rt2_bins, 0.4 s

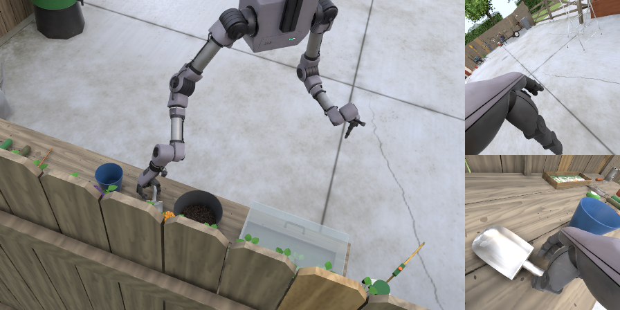R 321 -675 36, 30 16 -94, -20 -95 -23, 42, tips 15 18 124, 23 76 125, 5 76 125, -11 40 66, -27 38 59. L 329 403 103, 9 6 -99, 52 -85 0, 96, tips 15 12 123, 26 -105 124, 5 -106 125, -16 -106 122, -40 -102 103. Base. Camera 1332 -940 1596, -54 35 -77, 41 90 12

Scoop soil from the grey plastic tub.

0 123 128 143 89 96 113 142 128 128 128 128 128 128 128 128 128 128 128 128 128 128 128 128 128 128 128 128 128 0 128 128 128 128 128 128 128 128 128 128 128 128 128 128 128 128 128 128
